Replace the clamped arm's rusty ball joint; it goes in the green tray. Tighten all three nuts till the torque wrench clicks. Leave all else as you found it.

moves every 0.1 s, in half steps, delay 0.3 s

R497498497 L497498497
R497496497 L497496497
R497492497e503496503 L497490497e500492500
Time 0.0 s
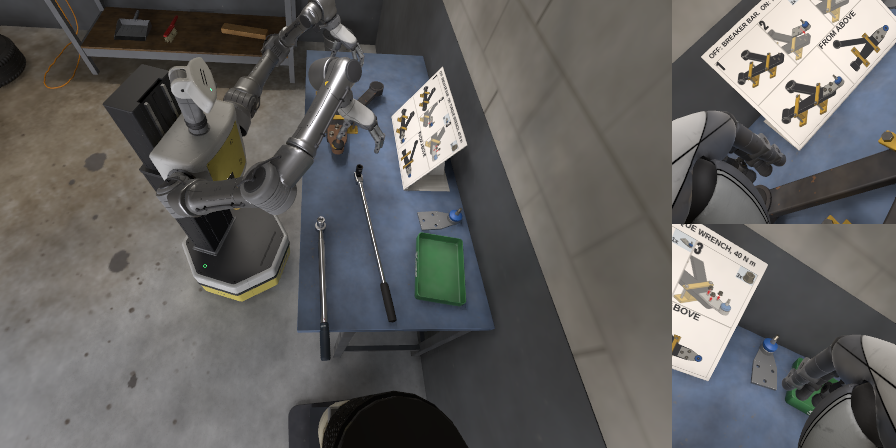C560 R530683434500600500596500473104t509490633i525612635m507613635r489613631e470658365 L522706561500600500404500527104t509510633i525388635m507387635r489387631e446719598

R497486500e503488503 L497484500e500486500
R497478500e503480503 L497476500e500480500
R496472499e502474504 L496472499e500474500
R497464497e503468503 L497464497e500466500
R497458497e503462503 L497458497e500458500
R497452497e502456504 L499450499e500452500
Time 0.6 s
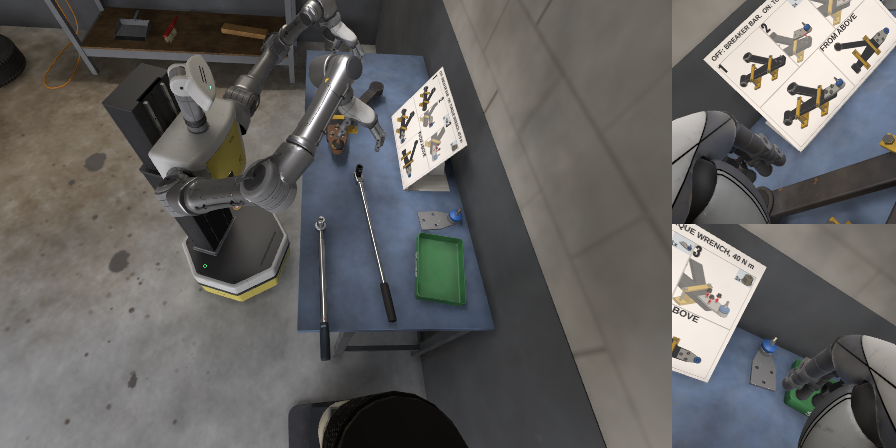C560 R530680434500600500596500473104t509490633i525612635m507613635r489613631e470654365 L522703562500600500404500527104t509510633i525388635m507387635r489387631e446715598

R496448499e500454506 L496446499e503450500
R497442500e499452507 L496442499e503448500
R497448500e500456506 L497448497e501452499
R497456497e503460503 L499456499e500456500
R497456497e503460503 L499456499e500458500
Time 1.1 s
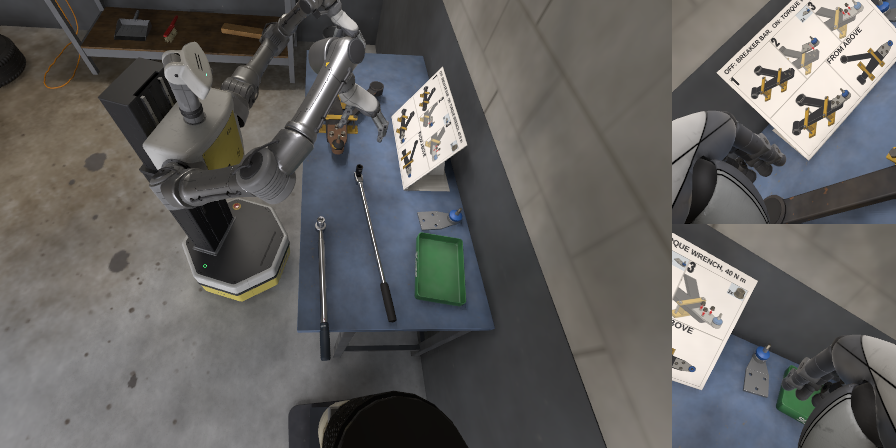C560 R530668434500600500596500473104t509490633i525612635m507613635r489613631e470642365 L522691561500600500404500527104t509510633i525388635m507387635r489387631e446703598

R497456497e503458503 L497456500e500458500
R496454499e502456504 L496452499e500454500
R496456499e503458503 L496454499e500456500
R496454499e502458504 L497452497e500454500
R497456497e502460504 L499456499e500458500
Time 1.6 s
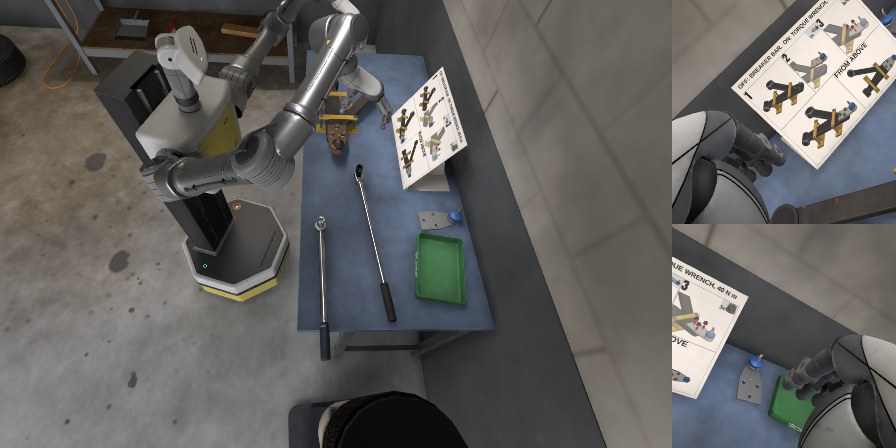C560 R530656434500600500596500473104t509490633i525612635m507613635r489613631e470631365 L522680562500600500404500527104t509510633i525388635m507387635r489387631e446691598

R497456497e502460504 L499458499e500458500
R497458497e503460503 L497458497e500460500
R497458500e503460503 L496456499e500458500
R496458499e503460503 L496456499e500458500
R496456499e503460503 L496456499e500458500
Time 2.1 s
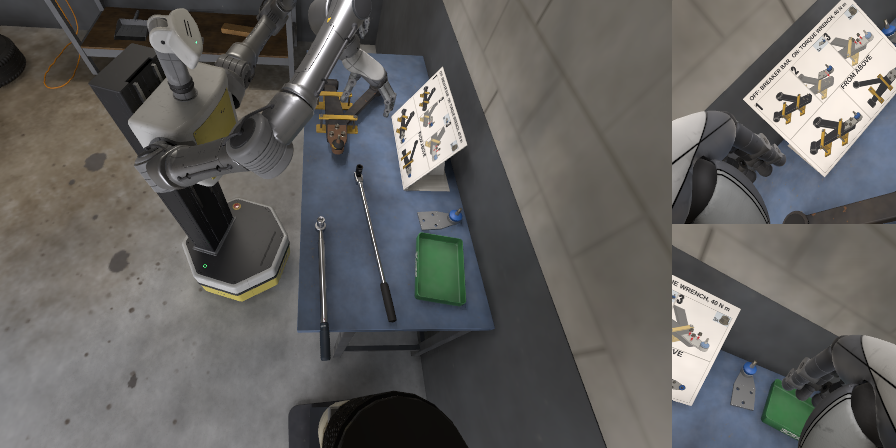C560 R530645434500600500596500473104t509490633i525612635m507613635r489613631e470620365 L522668561500600500404500527104t509510633i525388635m507387635r489387631e446680598

R497452497e502458504 L497452497e501456499
R497456497e503460503 L497456497e500458500
R496456499e502458504 L497454497e500456500
R496456499e502458504 L496454499e500456500
R497454497e502458504 L496454499e500456500
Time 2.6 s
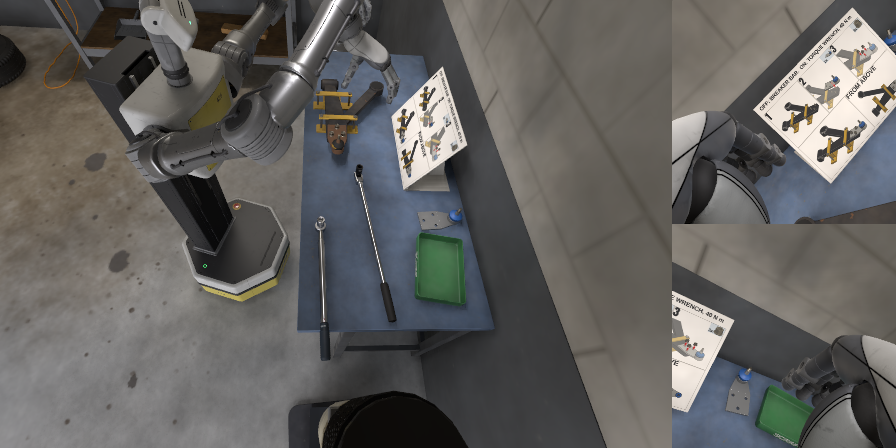C560 R530634434500600500596500473104t509490633i525612635m507613635r489613631e470609365 L522657561500600500404500527104t509510633i525388635m507387635r489387631e446670598

R497456497e504460504 L497456500e500458500
R497456497e504460504 L499456499e500458500
R496454499e503458506 L497454497e500454500
R496456499e502458504 L497454497e500456500
R496456499e503460503 L496456499e500458500
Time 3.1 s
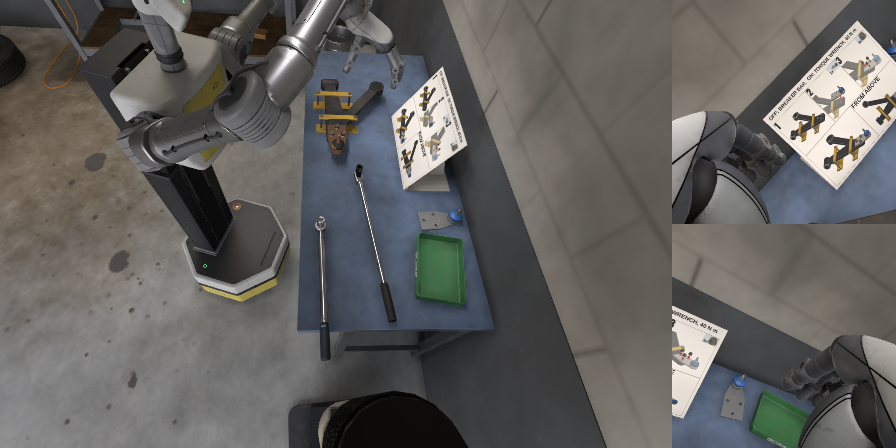C560 R530623434500600500596500473104t509490633i525612635m507613635r489613631e470598365 L522646562500600500404500527104t509510633i525388635m507387635r489387631e446659598

R497456497e503458503 L496454499e500456500
R497454497e502456504 L497452497e500454500
R497454497e502458504 L497452497e501454499
R496456499e504460504 L497458497e500458500
R496454499e504458504 L496456499e500456500
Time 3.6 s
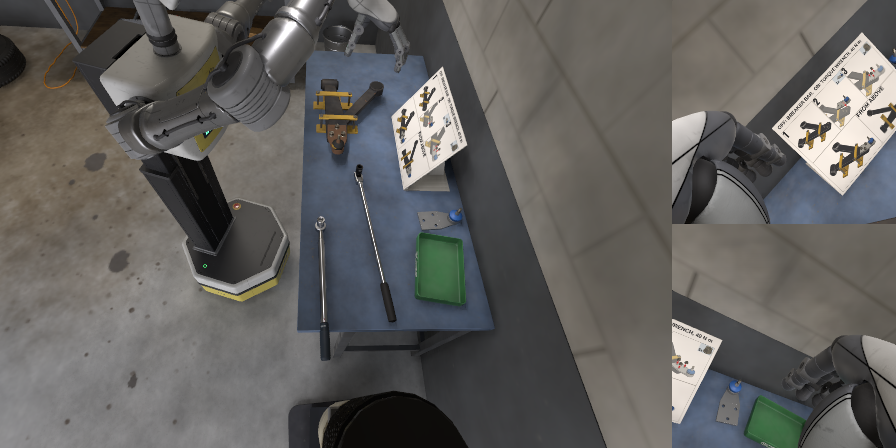C560 R530612434500600500596500473104t509490633i525612635m507613635r489613631e470587365 L522635562500600500404500527104t509510633i525388635m507387635r489387631e446647598

R496454499e503456503 L496452499e500454500
R497454497e502456504 L496450499e500454500
R497454497e502458504 L497454497e500454500
R497454497e503458506 L497454497e500456500
R496454499e503458506 L497452497e500454500
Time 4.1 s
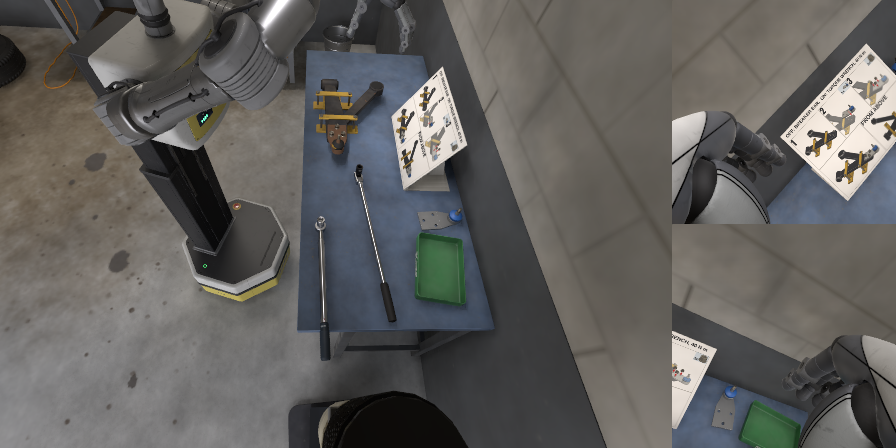C560 R530601434500600500596500473104t509490633i525612635m507613635r489613631e470575365 L522624562500600500404500527104t509510633i525388635m507387635r489387631e446636598

R496454499e503458506 L496454499e500456500
R496456499e503460503 L496456499e500458500
R496460499e504460501 L496460499e500462500
R496468499e506464500 L497466497e497464500
R496474496e504474501 L497474497e497472500
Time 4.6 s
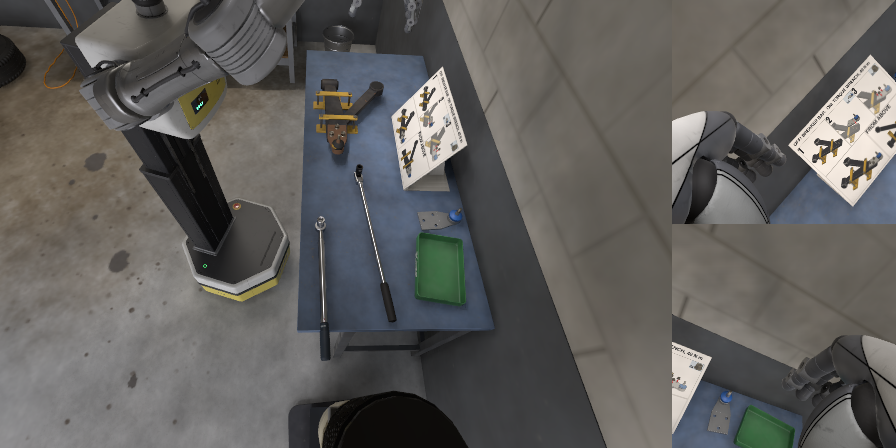C560 R530590434500600500596500473104t509490633i525612635m507613635r489613631e470564365 L522613562500600500404500527104t509510633i525388635m507387635r489387631e446625598

R496482496e503484503 L496480496e500480500
R497488497e502492504 L494486497
hold
hold
hold
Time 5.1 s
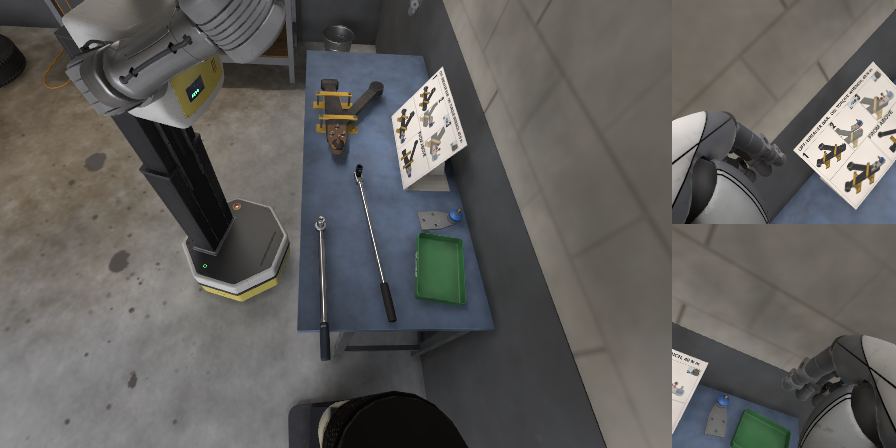C560 R530583434500600500596500473104t509490633i525612635m507613635r489613631e470558364 L522606561500600500404500527104t509510633i525388635m507387635r489387631e446619598

L497496497 B500498500
B501492500
B502482500
B502470500
B503459499
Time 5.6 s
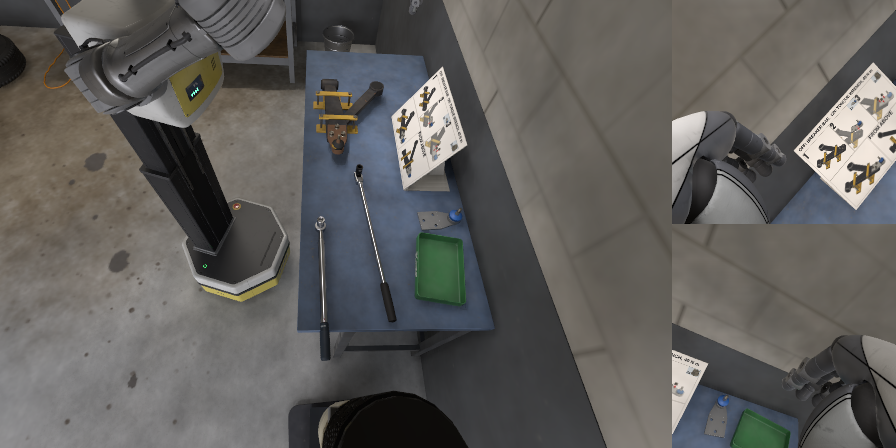C560 R530583434500600500596500473104t509490633i525612635m507613635r489613631e470558363 L522606561500600500404500527104t509510633i525388635m507387635r489387631e445619597

B504450499
B505442499
B505436499
B506432499
B506430499
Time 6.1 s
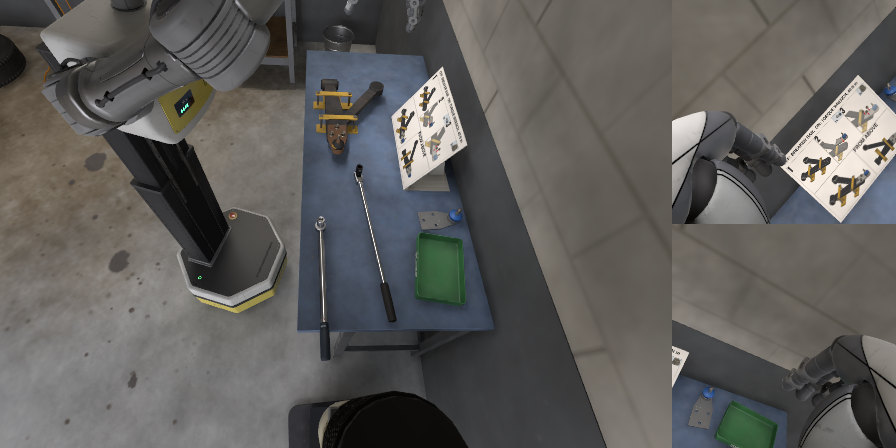C560 R526583410500600500596500473104t509490633i525612635m507613635r489613631e466558341 L518606538500600500404500527104t509510633i525388635m507387635r489387631e442618576

B506429499
B505430499
B505434499
B505440499
B504447499
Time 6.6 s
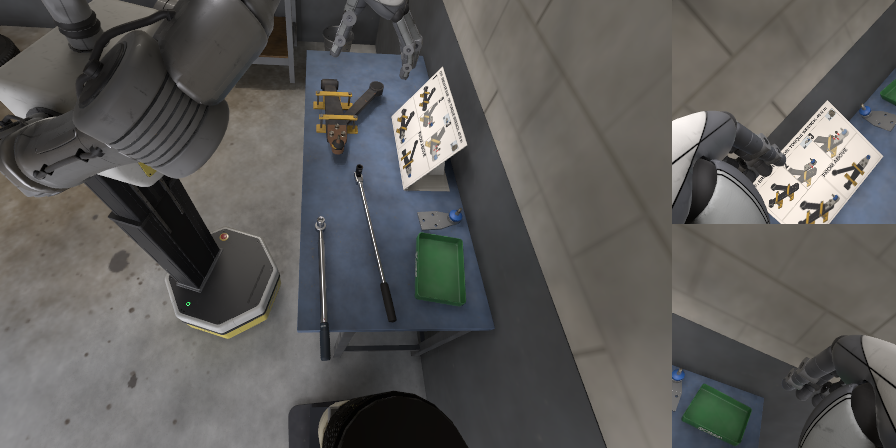C560 R519583376500600500596500473104t509490633i525612635m507613635r489613631e459558307 L512606503500600500404500527104t509510633i525388635m507387635r489387631e435619541

B503455499
B503465499
B502476500
B501488500
hold
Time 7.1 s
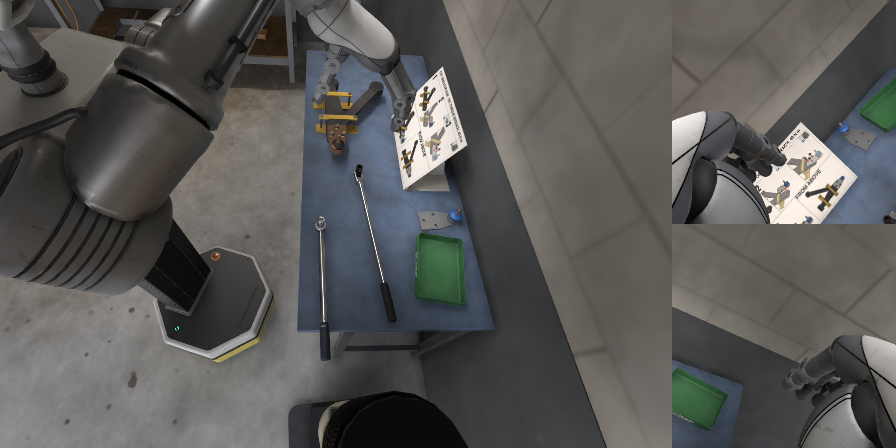C560 R514583349500600500596500473104t509490633i525612635m507613635r489613631e454558282 L507606477500600500404500527104t509510633i525388635m507387635r489387631e431619515

hold
hold
hold
hold
hold
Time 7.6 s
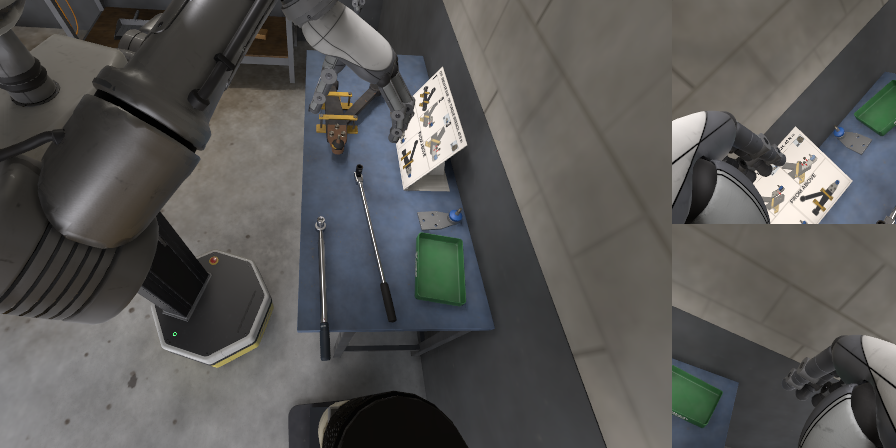C560 R514583348500600500596500473104t509490633i525612635m507613635r489613631e453558279 L507606476500600500404500527104t509510633i525388635m507387635r489387631e430619512

hold
hold
hold
hold
hold
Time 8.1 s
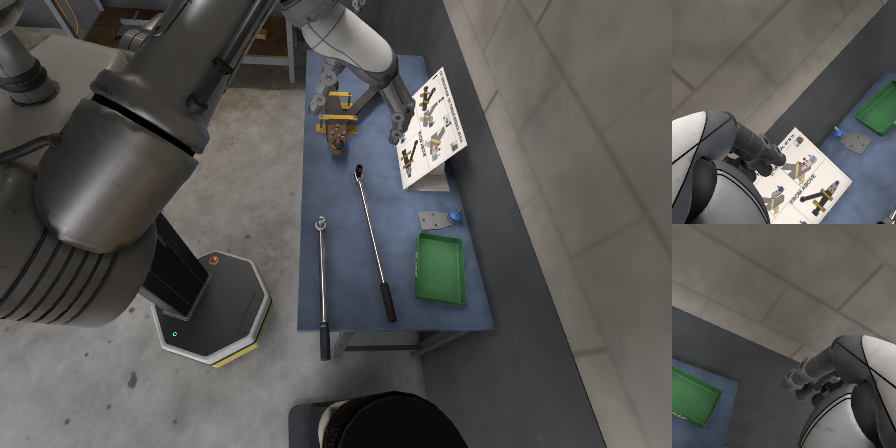C560 R513583346500600500596500472104t509490633i525612635m507613635r489613631e453558278 L506606474500600500404500528104t509510633i525388635m507387635r489387631e430619512

L500500492
L508506488500498500500
L519516485500494503500
L531528482500490503500e510498498
L539542479500488503500e514502497
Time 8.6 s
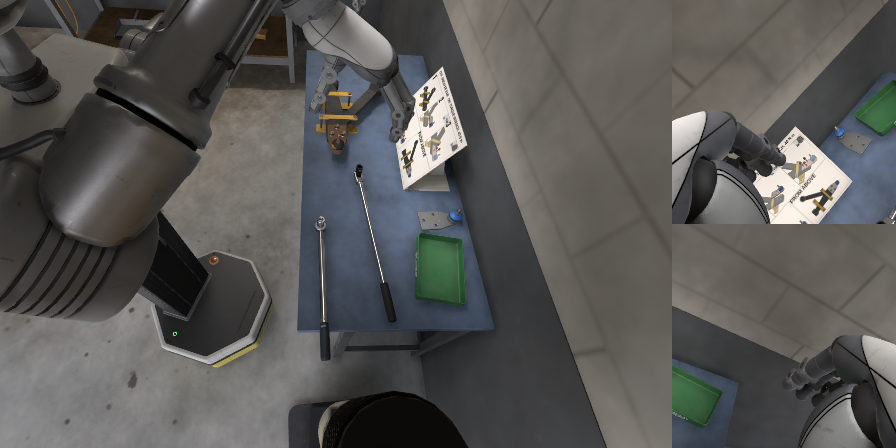C560 R513583347500600500596500472104t509490633i525612635m507613635r489613631e453558278 L507607474499600500404500527104t509510633i525388635m507387635r489387631e430619512

L547554473499488501500e515498495
L551564469500486503500e514496497
L553574464500486503500e520494494
L551586463501486501500e520498494
L550600465501486501500
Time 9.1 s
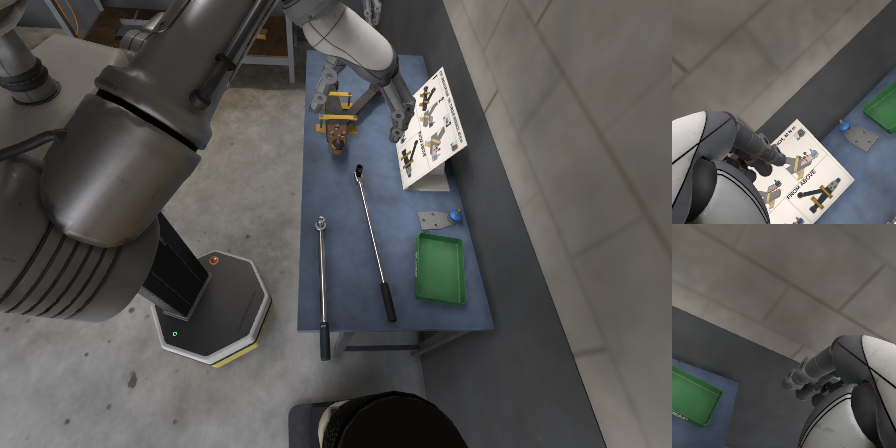C560 R514583347500600500596500473104t509490633i525612635m507613635r489613631e453558278 L519619468495600500402496517104t509510633i525388635m507387635r489387631e434617511

L544608465500486500500
L534616466500486500500
L522624471501488501500e517500494
L509628476500490503500e514494494
L497630483499490504500e508494497
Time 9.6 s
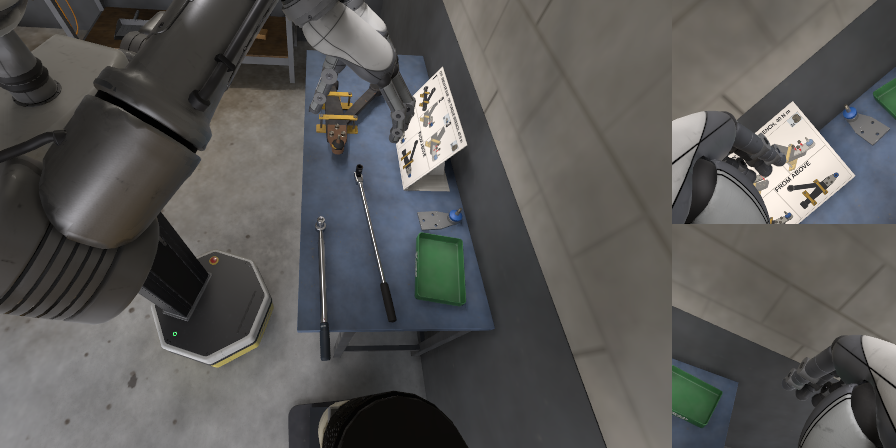C560 R514583347500600500596500473104t509490633i525612635m507613635r489613631e453558278 L531645460492600500400492505104t509510633i525388635m507387635r489387631e438615510

L483630492500488506500e510498495
L472624498500488506500e504492498
L461618504499490507500e506492497
L452610507497490509500e500496500
L448596509497490509500e500498500
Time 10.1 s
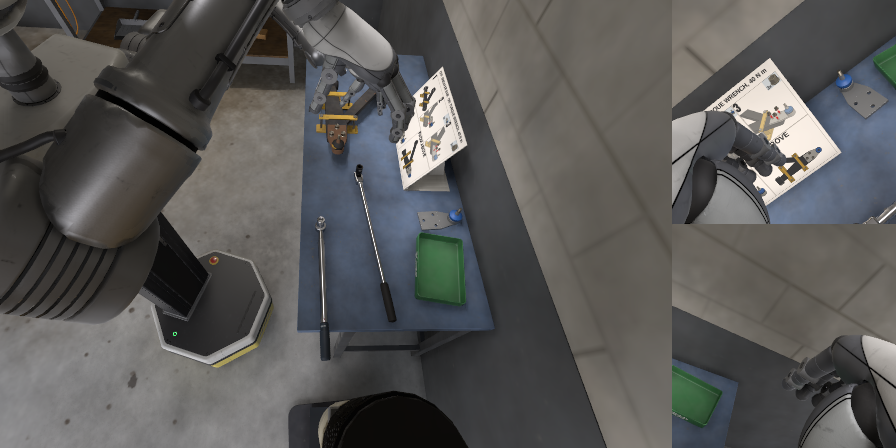C560 R514583347500600500596500472104t509490633i525612635m507613635r489613631e453558278 L530678456486599500401486495104t509510633i525388635m507387635r489387631e440612509

L445586512497492509500e503500497
L451566511497494509500e504492498
L452558510497494509500e504498498
L459544508499496507500e500504500
L469530507499496504500e501502499
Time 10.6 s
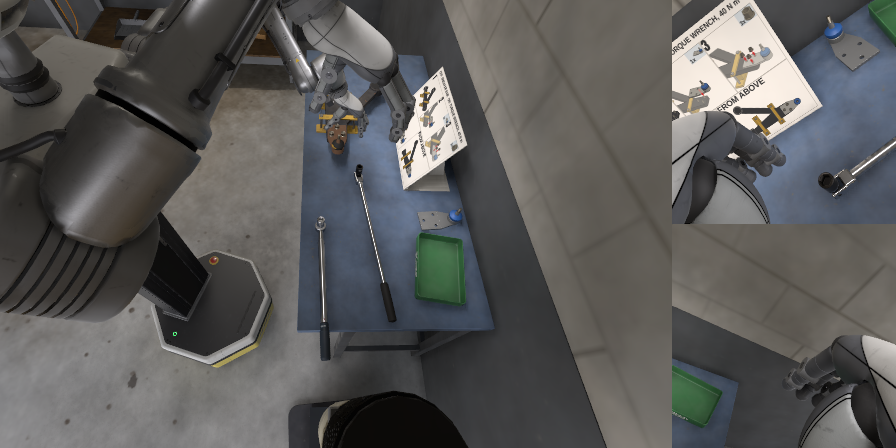C560 R514583347500600500596500473104t509490633i525612635m507613635r489613631e453557278 L518702459478598497403478488104t509510633i525388635m507387635r489387631e440609509

L480514503
L492502500
hold
hold
hold
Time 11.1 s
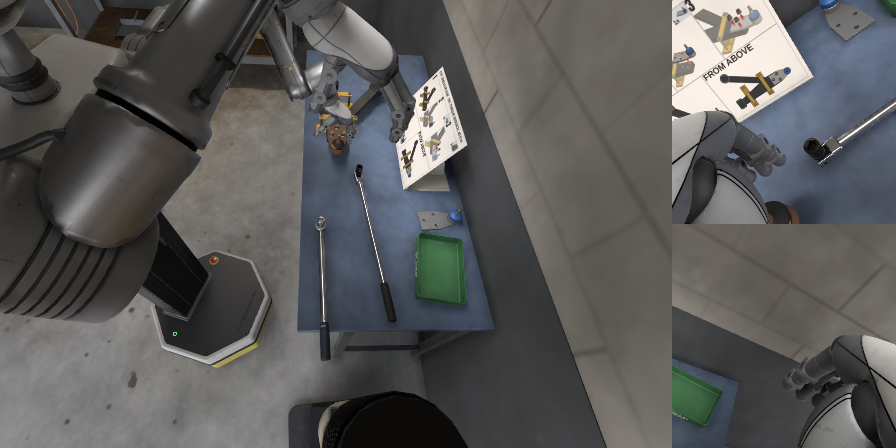C560 R514583347500600500596500473104t509490633i525612635m507613635r489613631e453557278 L512709461475597496405474485104t509510633i525388635m507387635r489387631e440608509

hold
hold
L494496497
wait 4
R497504503504500501500
R500516514513502504500
R502532527526504508500e517526499
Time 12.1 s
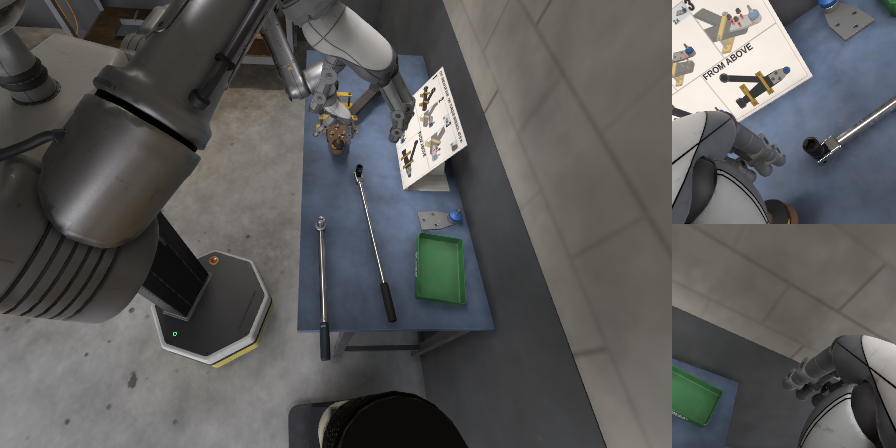C560 R514583347500600500596500473104t509490633i525612635m507613635r489613631e453558278 L511709461475597496405474485104t509510633i525388635m507387635r489387631e440608509

R504544542539508512500e520534497
R503552555550512520500e525546494
R503556569563518526500e531558493
R502556579575526535500e535574489
R503550585585534544500e535586486
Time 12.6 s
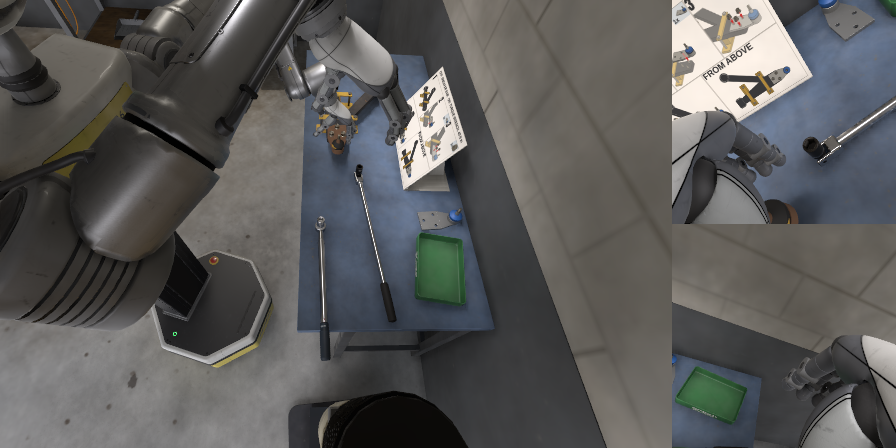C560 R515590355494598520595512470104t509490633i525612635m507613635r489613631e457564277 L511709461475597496405474485104t509510633i525388635m507387635r489387631e440608509

R507540583592544557500e535598486
R517528579598554571500e532608486
R532518566603562586500e529618486
R554512545606570603500e524628487
R578514519605576619500e515636487
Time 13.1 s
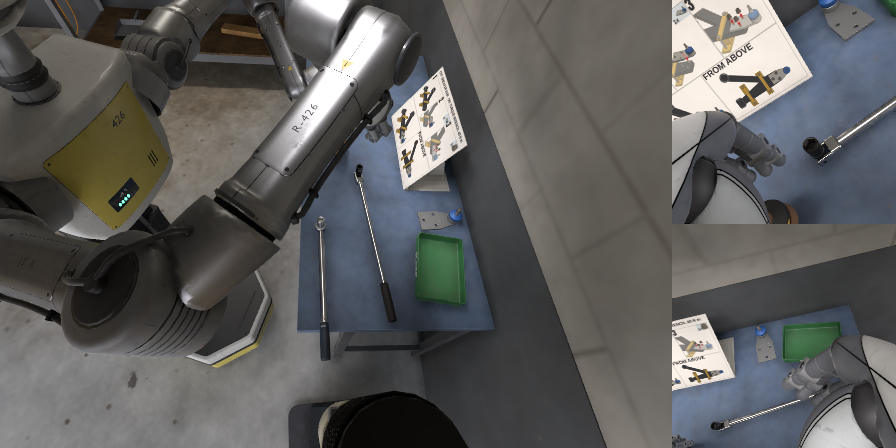C560 R516601379480555581570566473104t509490633i525612635m506613635r489613631e465585274 L511709461475597496405474485104t509510633i525388635m507387635r489387631e440608509

R603530487603580633500e508648491
R623558457603582644500e498652493
R634600428605580654500e487652493
R633648405604580661500
R618694392603578662500
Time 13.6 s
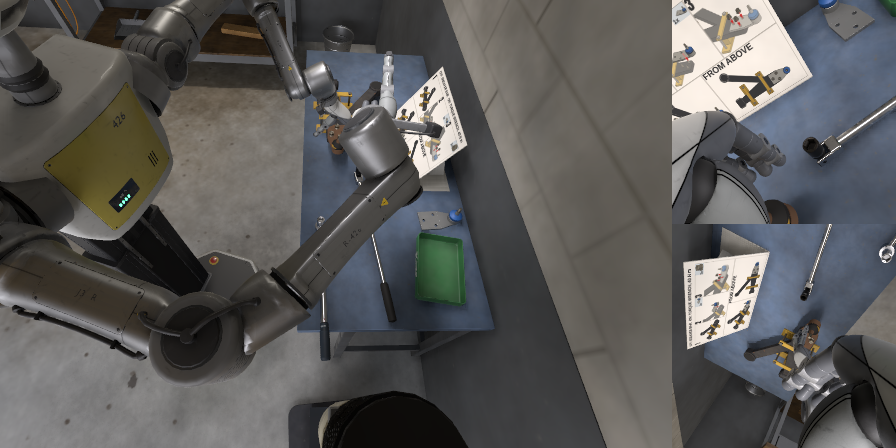C560 R538603386535471589479590537104t509490633i525612635m506613635r489613631e467618270 L511709461475597496405474485104t509510633i525388635m507387635r489387631e440608509

R590734390601578661500
R552770392600578657500
R513782402594580649500
R485738417573576624500
R472668427548570592500
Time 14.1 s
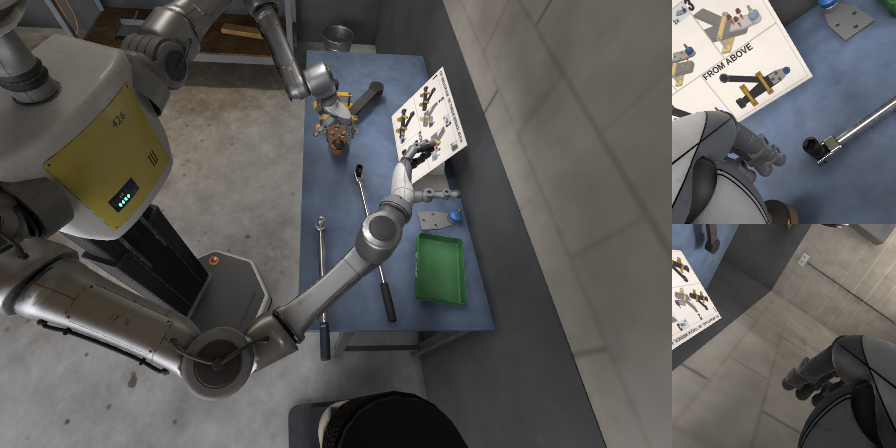C560 R570651359593526526482471594104t509490633i525612635m506613635r489613631e459653269 L511709461475597496405474485104t509510633i525388635m507387635r489387631e440608509

R468614437530564570500e477534501
R463594443522558559500e484522499
R459582447517552552500e487516499
R458572455515548545500e487516502
R458560463511542538500e492514503
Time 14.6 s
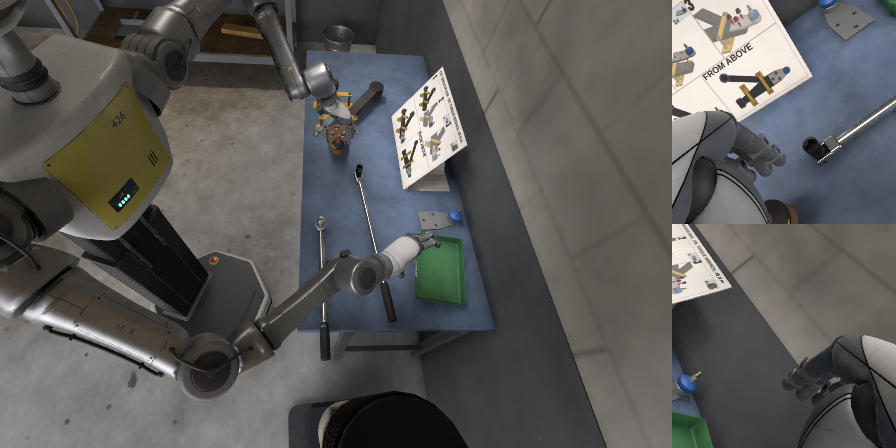C560 R565702339550586511572452551104t509490633i525612635m506613635r489613631e450668269 L511709461475597496405474485104t509510633i525388635m507387635r489387631e440608509

R461548471507534531500e494510503
R467534477505526524500e497506503
R477522484503518517500e499502504
R486512489500510508500e502500504
hold
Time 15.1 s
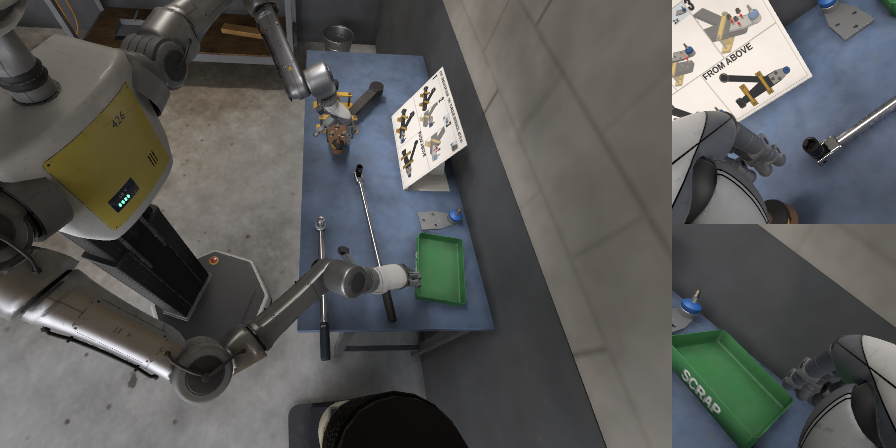C560 R554719330522597509596477515104t509490633i525612635m506613635r489613631e446672269 L511709461475597496405474485104t509510633i525388635m507387635r489387631e440608509

hold
hold
hold
R496498499
R494496497
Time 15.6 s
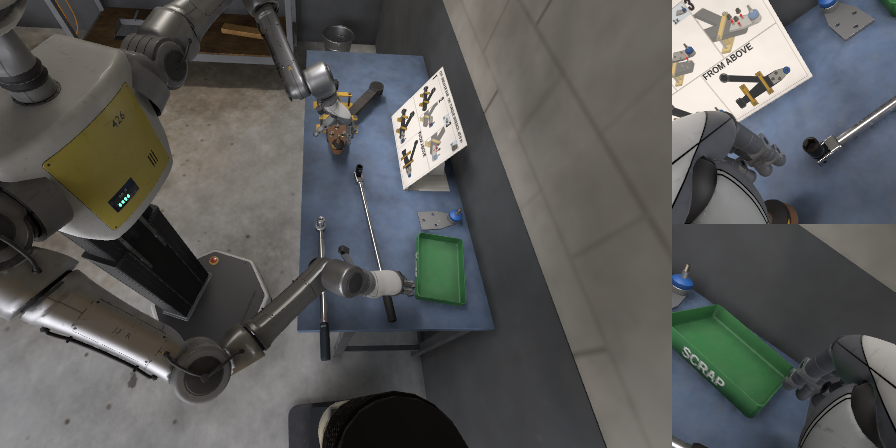C560 R552721328517598508598483509104t509490633i525612635m506613635r489613631e446672269 L511709461475597496405474485104t509510633i525388635m507387635r489387631e440608509

hold
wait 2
Rt500503501i500497501m500496500r500497500 L511508488500500503500t500497501i500503501m500503500r500504500
R496498499t501507501i500493501m500493500r500493500 L526520478t501493501i500507501m500507500r500507500
Rt502510500i500490500m500490500r500490500 L536526473499500504500t502490500i500510500m500510500r500510500
R497500497t502511500i500490500m500490500r500489500 L536526473499500504500t502489500i500510500m500511500r500510500
